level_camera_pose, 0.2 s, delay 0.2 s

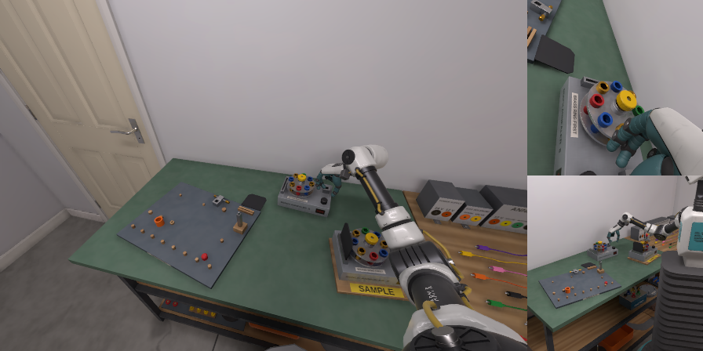R 244 537 586, 0 100 0, -65 0 76, 39, tips 15 18 125, 23 78 127, 6 66 122, -10 40 66, -21 40 59. Base. Head -22 38. Camera 1524, 0 62 78, 100 0 0
R561634396500600500435500576039t500500500i500500500m500500500r500500500l500500500 B500500500 E500500

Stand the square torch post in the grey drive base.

R561634396500600500435500576070t500470498i493528497m500477454
